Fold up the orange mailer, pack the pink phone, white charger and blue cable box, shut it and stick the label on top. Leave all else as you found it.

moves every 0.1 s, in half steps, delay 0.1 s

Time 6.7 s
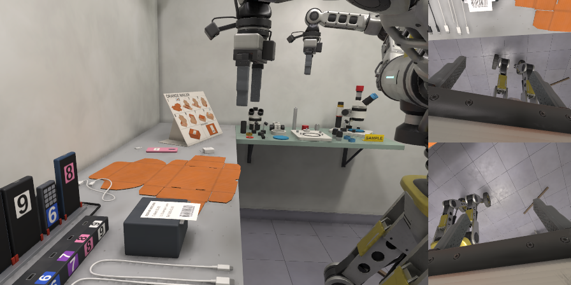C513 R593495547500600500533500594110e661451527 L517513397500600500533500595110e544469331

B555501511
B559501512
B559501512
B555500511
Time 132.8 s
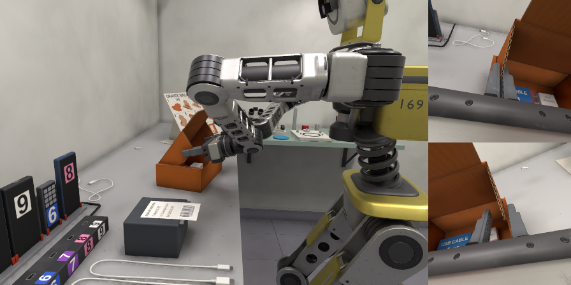C513 R496558508410527534536503593029e579523550 L480559458408527527527497596002e500502393

R566494499
R549512548e565472527
R516522576506496487500
R482518574516490464500
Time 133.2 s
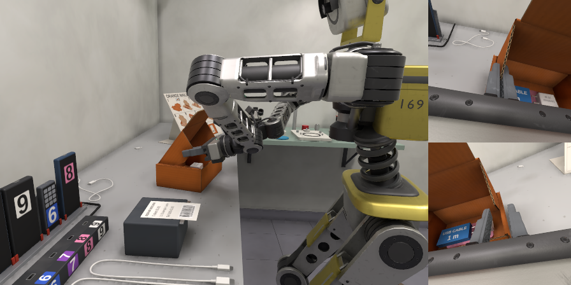C513 R508559512410529533535502594029e591517555 L480559458408527527527497596002e500502393

R459508562522486448500
R450498553520480444500
R449488543518476446500
R448476531518474446500
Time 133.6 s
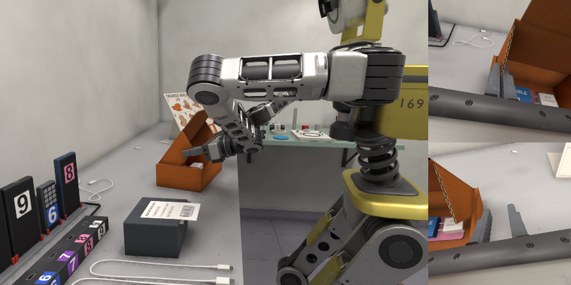C513 R499560526422556529519477595029e591506557 L480559458408527527527497596002e500502393

R452464517516472445500
R459452506514468447500e441444488 Le500500500
R470444495510464447500
R481438486508462447500
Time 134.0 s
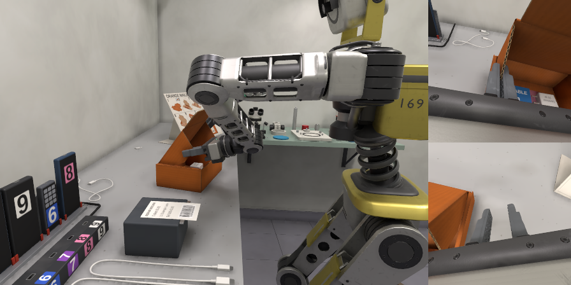C513 R488551529443580521485465592029e579495554 L480559458408527527527497596002e501502393

R490434479505462450540
R493434473501460452540
R492442461497458451540
R490452445495456453528
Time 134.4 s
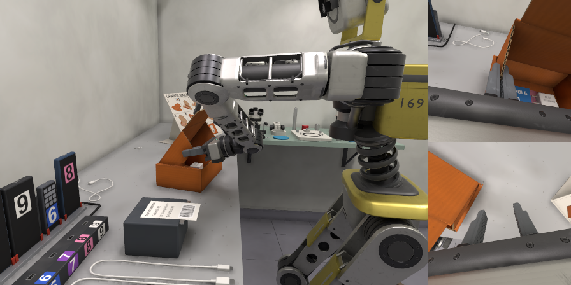C513 R486536525472595511447475581071e565486546 L480559458408527527527497596002e501502393

R491470433493454455500
R492486425488456458500
R493498421484456458500
R493502421480456460500
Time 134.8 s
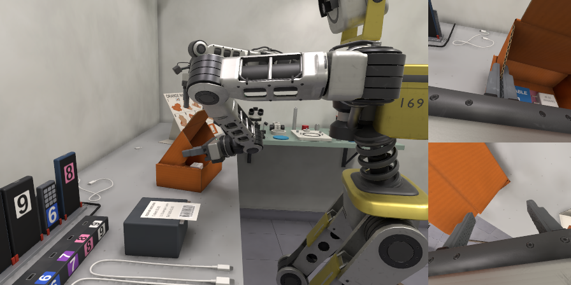C513 R484530509504600499419504558090e547484531 L480559458408527527527497596002e501502393

R491502419480460466500
R487500414481468472500
R493504431486480478500
R508512465493492487500
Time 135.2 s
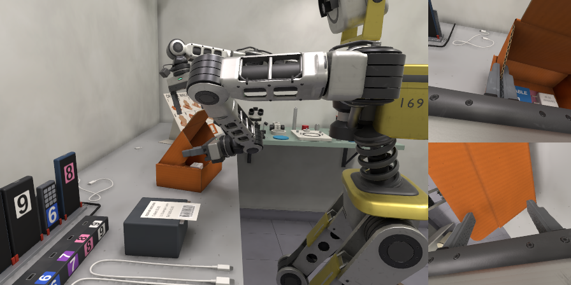C513 R482530491531595490411533531090e534487510 L480559458408527527527497596002e501502393

R519520490497498494500e505508513
R525524495e513504532
R525528493
R523532492
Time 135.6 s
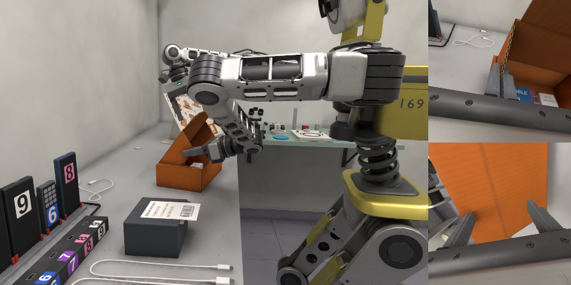C513 R486535487536593488412537529090e536489515 L480559458408527527527497596003e501502393

R517536496
R510538497
R504540500
R498542502
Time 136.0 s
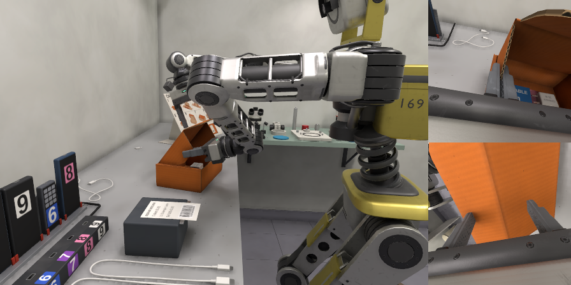C513 R490541486536592488412538528090e537493518 L480559458408527527527497596002e501502393

R494540503
R489538505
R485534504
R485532506
